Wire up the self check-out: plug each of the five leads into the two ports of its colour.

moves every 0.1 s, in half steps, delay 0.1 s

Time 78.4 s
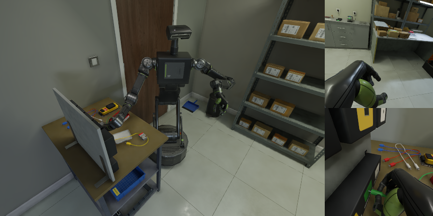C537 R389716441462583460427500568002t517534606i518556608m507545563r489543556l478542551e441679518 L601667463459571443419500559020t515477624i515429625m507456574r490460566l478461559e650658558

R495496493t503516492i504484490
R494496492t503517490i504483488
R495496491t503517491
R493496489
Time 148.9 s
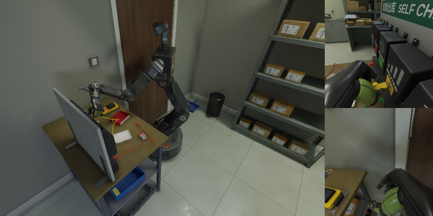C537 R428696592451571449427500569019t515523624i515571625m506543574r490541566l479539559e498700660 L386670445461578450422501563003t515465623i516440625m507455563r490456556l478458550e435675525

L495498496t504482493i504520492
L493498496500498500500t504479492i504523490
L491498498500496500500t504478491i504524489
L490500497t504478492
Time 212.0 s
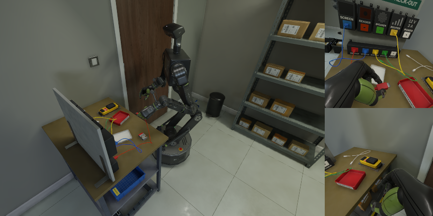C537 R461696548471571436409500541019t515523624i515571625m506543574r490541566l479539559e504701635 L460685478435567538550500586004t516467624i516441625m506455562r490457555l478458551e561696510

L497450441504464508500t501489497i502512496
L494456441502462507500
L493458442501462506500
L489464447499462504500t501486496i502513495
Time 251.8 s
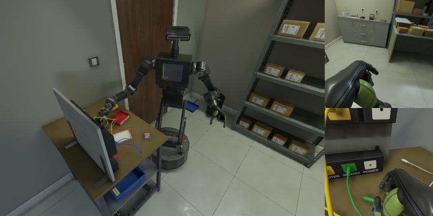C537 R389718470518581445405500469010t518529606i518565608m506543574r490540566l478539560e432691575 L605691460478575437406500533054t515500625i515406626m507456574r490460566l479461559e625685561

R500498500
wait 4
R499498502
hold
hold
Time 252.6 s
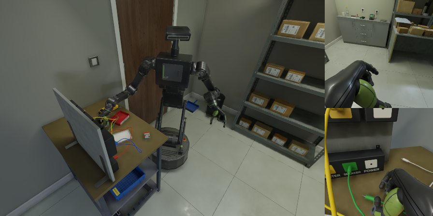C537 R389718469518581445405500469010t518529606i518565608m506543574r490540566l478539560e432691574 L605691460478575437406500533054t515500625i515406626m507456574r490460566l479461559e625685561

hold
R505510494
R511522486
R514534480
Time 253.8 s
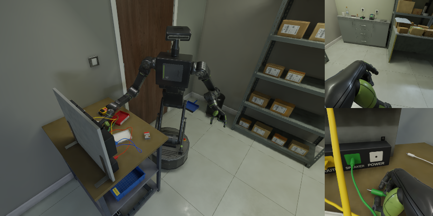C537 R392727465516582445405499469007t518531606i518563608m506543574r490540566l479539560e437694570 L605691460478575437406500533054t515500625i515406626m507456574r490460566l479461559e625685561

Ri500495500
Rt500501500i500495500
Rt500498500i500498500
Rt500501499i500497499
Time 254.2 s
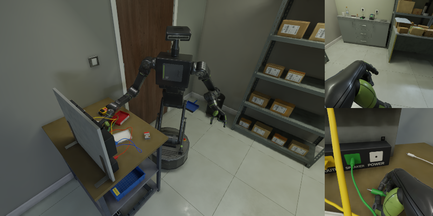C537 R392727465516582445405499469002t518533606i518558608m506543574r490540566l479539560e437694570 L605692460478575437406500533054t515500625i515406626m507456574r490460566l479461559e625685561

Rt500504498i501495497m500500497r500500498l500500498
Rt500507497i501494496r500500497l501500497
Ri501494497m500500497
Rm500500497r500500497l501501497
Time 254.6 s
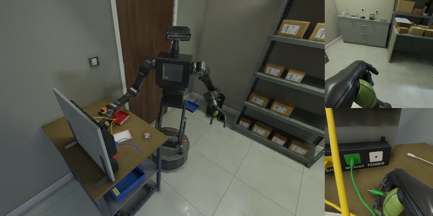C537 R391727465516582445405499469001t517534606i519557607m506543571r490540564l479539558e437694570 L605691460478575437406500533054t515500625i515406626m507456574r490460566l479461559e625685561

Rt501506498m500500497r500500497
Rm500500497l500500498
Rm500500497r500500497l500500498
hold
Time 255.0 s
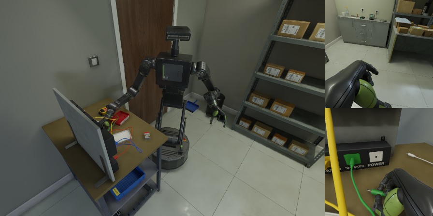C537 R391727465517582445405499469001t517534606i519557607m507543568r490540561l479540555e436693570 L605691460478575437406500533054t515500625i515406626m507456574r490460566l479461559e625685561

Ri501494497m500500497r500501497l500501498
hold
Rm500501498r500501498l500501498
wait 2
R503500503m500501499r500501498l500501499e495498506
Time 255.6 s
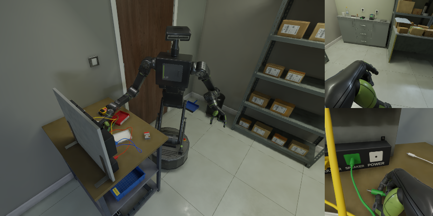C537 R391727465517582445405499469001t518535606i519557607m507544564r490541558l479541552e436693570 L605691460478575437406500533054t515500625i515406626m507456574r490460566l479461559e625685561

R500488503
R496474505497500500500
R491464508494502501500t501504498i501496498r499502499
R485460519493506499500t500502499i500497499m500500501r499501501l500499501
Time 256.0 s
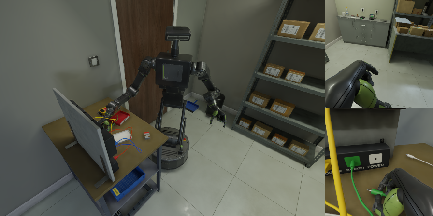C537 R391724465517581444405499469002t518534606i519557607m507545563r490542556l478542551e435693571 L605691460478575437406500533054t515500625i515406626m507456574r490460566l479461559e625686561

R480452528490510497500m500499502r500500502
R477436538484516495500m500499503l501499502
R480418540481524495500r500499502l501499502
R496406533485530496500
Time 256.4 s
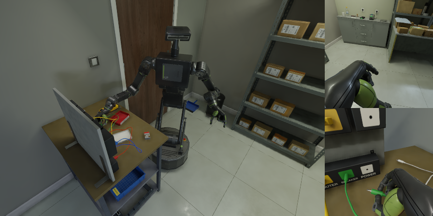C537 R386712472514575435402500479002t517534606i518557608m507544565r490542558l478541553e435692576 L605691460478575437406500533054t515500625i515406626m507456574r490460566l479461559e625685561

R514402521488534498500t501503498i501496498e530516478
R525398510490538500500t501504498i501495498r500500499l500500499e531516456
R532396505492540501500t501505498m500500499r500501498
R534398502494538501500i501494497m500501498l500501498
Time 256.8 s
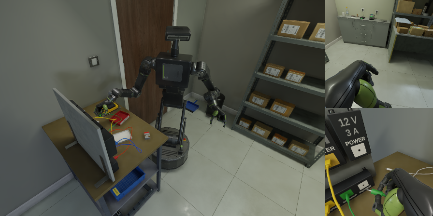C537 R388691476497569428400500505001t518534606i519557608m507544566r490542558l478541553e441696573 L605691460478575437406500533054t515500625i515406626m507456574r490460566l479461559e625685561

R534400499494538501500t500506497r500501498
R535400495494538501500i501494497m500501498e508490401
R540406486494538501500l500500499e503478394
R546422463496536502500
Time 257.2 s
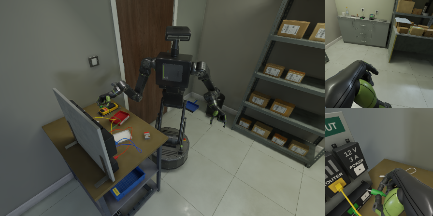C537 R395670476476565428405500532002t517534606i519556608m507545564r490543556l478542551e446696554 L605692460478575437406500533054t515500625i515406626m507456574r490460566l479461559e625685561

R553438438496532502500
R555466416497522503500
R551494405499514502500t501504498i501496498
R547512401500508500500t501502499i501497499m500499501r500500501l501500501e534472440
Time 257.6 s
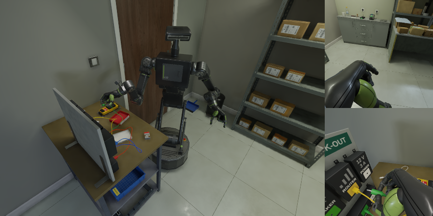C537 R405660462461563433414500551002t517534606i519557608m507545563r490543556l478542551e450689532 L605692460478575437406500533054t515500625i515406626m507456574r490460566l479461559e625685561

R541520402501506498500t501503499m500499502
R524528411509508495500i500496498l501500502
R509530422517514488500t500504498i500495497l500500501
R493528442524516483500t500505498m500500499l500500499
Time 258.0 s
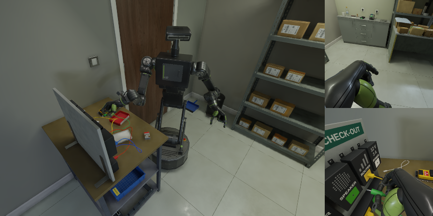C537 R412665442458567439418500557002t518534606i518557608m507544565r490543557l479541552e458682518 L605692460478575437406500533054t515500625i515406626m507456574r490460566l479461559e625685561

R480528458526518480500t500506497i501494497r500500499
R471528469525518479500m500501498
R472526474523516478500
R478520482520512482500t501506497
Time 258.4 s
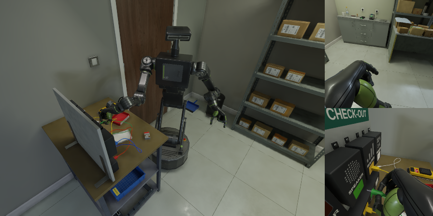C537 R409672433461583459426499567002t517534606i518556608m507545563r490542556l478541551e459667505 L605692460478575437406500533054t515500625i515406626m507456574r490460566l479461559e625685562

R488512490512508489500
R494506498505504494500t501505498
R497500500t501503499i501496498
R499498502500500500500i501497498m500499502r500500501l501500501
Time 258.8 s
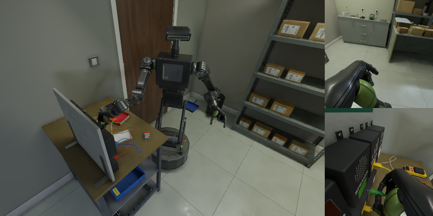C537 R406675431465588468430499571002t517534606i518556608m507545563r490542556l478541551e458657499 L605692460478575437406500533054t515500625i515406626m507456574r490460566l479461559e625685562

Rr500500502l501499502
Rm500499503
Rr500499502
R496498502t500505498i500495498m500500501r499500500
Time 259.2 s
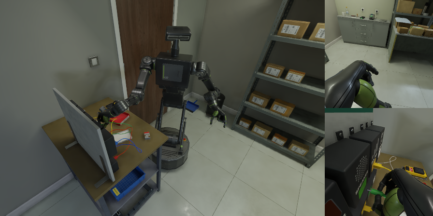C537 R406674431465588468430498571002t518534606i519557608m507544566r490542558l479541553e458657499 L605692460478575437406500533054t515500625i515406626m507456574r490460566l479461559e625685562

R493496499497496503500m500500499r499500499l500501499
R490494497497494503500t500506497i501494497m500501498r500501498
R488496496m500501498r500501498
R489496494m500501498l500500499
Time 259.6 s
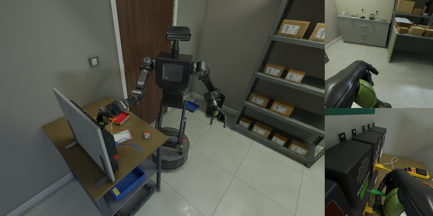C537 R405674430465587466428498569001t517534606i519556608m507545565r490542557l478541552e457657499 L605692460478575437406500533054t515500625i515406626m507456574r490460566l479461559e625685562

R492498494
R495498496
R497498497497500500500
hold
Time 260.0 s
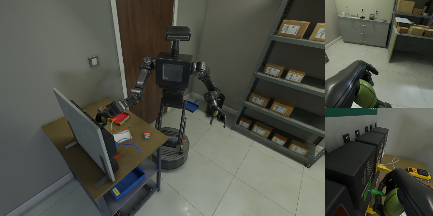C537 R404674428465587466428498569002t517534606i519556608m507545563r490543557l478541551e456655498 L605692460478575437406500533054t515500625i515406626m507456574r490460566l479461559e625685562

R499498502i501494497r500500499
Rt501507497i501493496
Rt502509496i502491495
Rt502508497i502492496l500501500
R497500500t502510495i502490494
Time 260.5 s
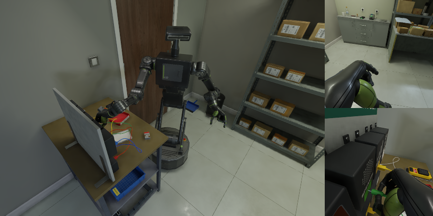C537 R404674428465587465428499569001t517534606i519556608m507545563r490543556l478541551e456655499 L605692460478575437406500533054t515500625i515406626m507456574r490460566l479461559e625685562

Rt502512494i502488493
R494498498t502514493i502486492
R494498498t502515492i503485491
R493498496t502517490i503484489
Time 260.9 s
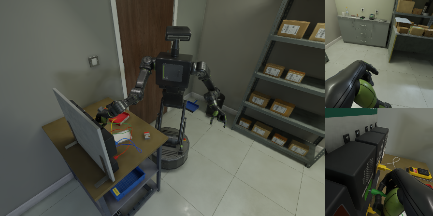C537 R404674428465587465428499569001t518535606i518556608m507545563r490543556l478542551e456655498 L605692460478575437406500533054t515500625i515406626m507456574r490460566l479461559e625685562

R493498496
R494498495i503483489
R494498492t503516491
R494496492
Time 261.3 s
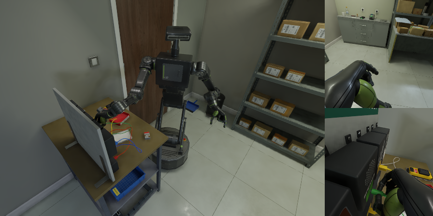C537 R403674427465587465428499570001t517535606i519557608m507545563r490543556l478542551e456653498 L605692460478575437406500533054t515500625i515406626m507456574r490460566l479461559e625685561

R492498491
R490498490
hold
hold
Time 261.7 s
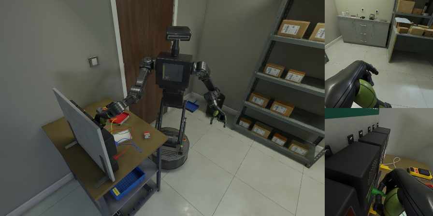C537 R402674426465587466428499570001t517535606i518557608m507545563r490543556l478542551e456651497 L605692460478575437406500533054t515500625i515406626m507456574r490460566l479461559e625685561

hold
R492496494
R489496494
hold
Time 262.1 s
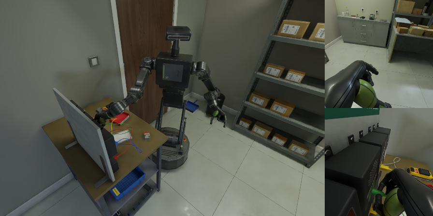C537 R402674426465587466428499570001t517536606i518557608m507545563r490543556l478542551e456651497 L605692460478575437406500533054t515500625i515406626m507456574r490460566l479461559e625685561

hold
R494496498
R496496499
R497496503
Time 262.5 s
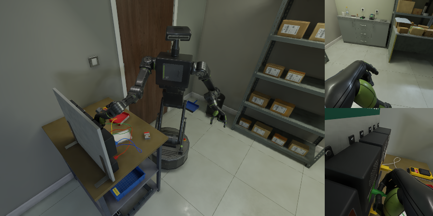C537 R402674426465587465428499570001t517535606i518557608m507545563r490543556l478542551e455651497 L605692460478575437406500533054t515500625i515406626m507456574r490460566l479461559e625685561

R498498506
hold
hold
R497496503
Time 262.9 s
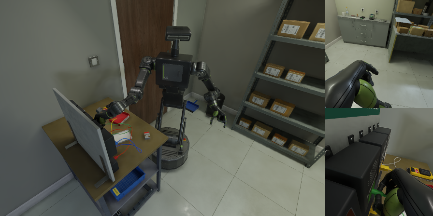C537 R402674426465587465428499569001t518535606i519556608m507545563r490543556l478542551e456652497 L605692460478575437406500533054t515500625i515406626m507456574r490460566l479461559e625685561

hold
Rt502511494i503488492
Rt501504498i501496498
Rt500499500i500501500
Rt500497500i500503500
Rt500495500i499505500
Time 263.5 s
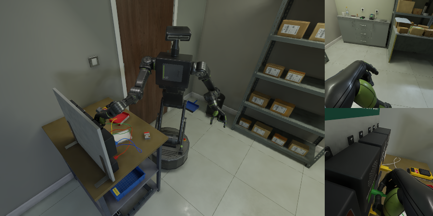C537 R402674426465587465428499569003t517534606i518558609m507545563r490543556l478542551e456652497 L605692460478575437406500533054t515500625i515406626m507456574r490460566l479461559e625685562

Rt500493499i499509499m500499505r500500503l501498503
Rt500495500i499507499m500500506r500499504l500499503
Rt500499500i500503499m500500506r500498507l500499504
Rm500500505
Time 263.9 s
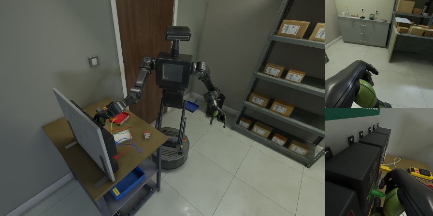C537 R402674426465587465428499569013t517527606i517566608m507545568r490542559l478541554e455652497 L605692460478575437406500533054t515500625i515406626m507456574r490460566l479461559e625685562

Rm500499505r500500503l501498504
Rr500500502
Rr500500502l501499503
R500496503
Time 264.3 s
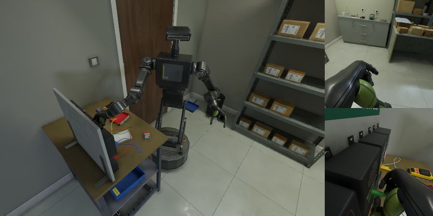C537 R402674426465587465428499569011t517528606i518565607m507544573r490541564l478539558e455652497 L605692460478575437406500533054t515500625i515406626m507456574r490460566l479461559e625685562

R504486508r500499501
R509474515m500500501r500499501l500500501
R514460527500498500500
R515452538497496503500
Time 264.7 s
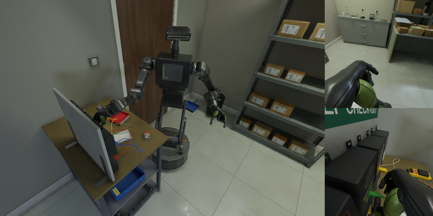C537 R403670428465587465428499569011t517528606i518565607m507544574r490540566l479539559e456653498 L605692460478575437406500533054t515500625i515406626m507456574r490460566l479461559e625685562

R504466555492494506500
R490488572487490510500
R478506590484484513500e474602579
R473514599483480512500e470602597
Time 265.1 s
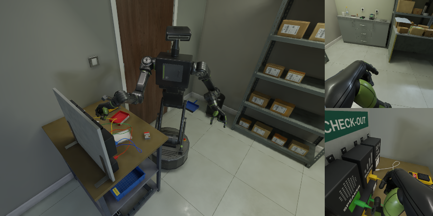C537 R403665440463582457423499564011t517528606i518565607m507544574r490540566l478539560e455666505 L605692460478575437406500533054t515500625i515406626m507456574r490460566l479461559e625685562

R468522600485472509500e470592607
R465526590491466505500e470574607
R463528573499464502500
R465528556504464498500
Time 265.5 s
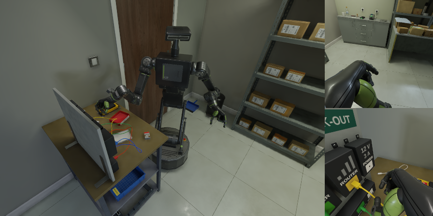C537 R397670460470576442411500546011t517528606i518565607m507544574r490540566l478539560e449686527 L605692460478575437406500533054t515500625i515406626m507456574r490460566l479461559e625685562

R467528543508464496500
R469528534511464496500
R470528530513464497500
R470530527513462497500
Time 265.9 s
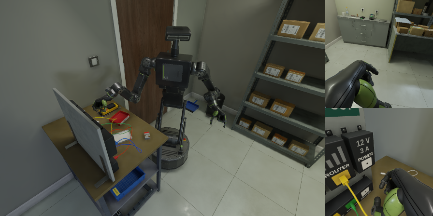C537 R391677468488580442402500521011t517528606i518565607m507544574r490540566l478539560e442691542 L605692460478575437406500533054t515500625i515406626m507456574r490460566l479461559e625685561

R470528527511462499500
R470528530508462499500e465498559
R472528528507462501500e468496562
R472528528506462499500
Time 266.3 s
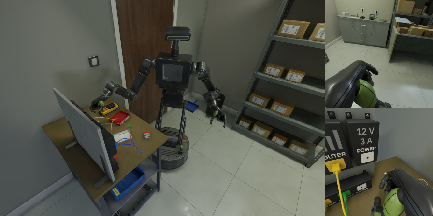C537 R386683473502585447400500496011t517528606i518565607m507544574r490540566l478539560e435691554 L605692460478575437406500533054t515500625i515406626m507456574r490460566l479461559e625686561

R473524530503462500500
R473524530502462501500
R473524530500462500500
R473522530497462497500
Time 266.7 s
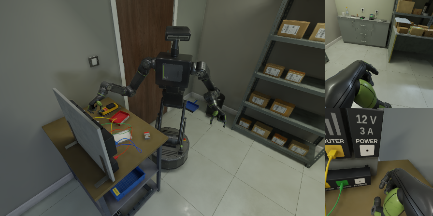C537 R379690480518586453407500464011t517528606i518565607m507544574r490540566l478539560e430689565 L605691460478575437406500533054t515500625i515406626m507456574r490460566l479461559e625685561

R474520528496460499500
R474522528496460499500
R474522528497462497500
R474520528497462497500
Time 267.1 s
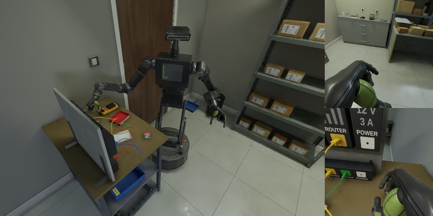C537 R374695487532585458421500439011t517528606i518565607m507544574r490540566l478539560e424686573 L605691460478575437406500533054t515500625i515406626m507456574r490460566l479461559e625685561

R474520528497460497500
R476522527497462497500
R476522527497462497500
R476522527498460496500
